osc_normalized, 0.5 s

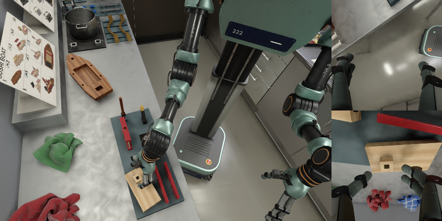R 626 -252 105, 28 -20 -94, 59 80 0, 60, tips 0 -39 146, 12 38 147, -12 38 147. L 558 203 235, 25 -21 -94, -97 -11 -23, 126, tips 0 75 145, 12 -74 147, -12 -74 147. Base. Camera 826 -125 926, -54 -14 -83, -35 93 8

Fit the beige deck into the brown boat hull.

[0.002, -0.001, -0.120, 0.000, 0.000, 0.000, 0.30, 0.000, 0.055, 0.000, 0.000, -0.055, 0.000, 0.000, -0.055, 0.000, 0.000, 0.000, 0.000, 0.000, 0.000, 0.000, -1.00, 0.000, 0.000, 0.000, 0.000, 0.000, 0.000, 0.000, 0.000, 0.000, 0.000, 0.000, 0.000]
